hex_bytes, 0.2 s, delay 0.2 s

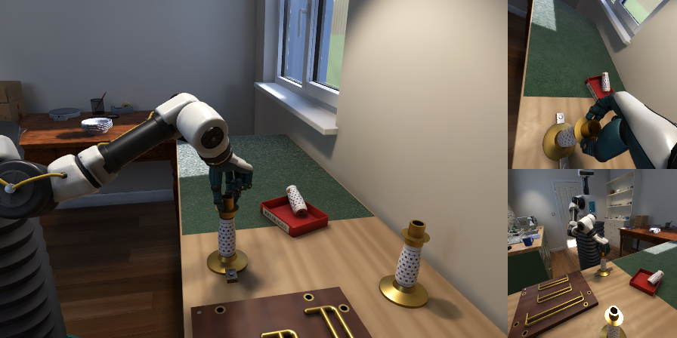R -55 360 708, 0 100 -1, 43 1 90, 32, tips 15 23 124, 24 70 126, 6 70 126, -10 40 66, -22 40 59. Base. Camera 526, 1 37 93, 100 -2 0

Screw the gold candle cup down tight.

7F380180A8137FE45FA8E800800800800800800800800800800800800800800800800800800
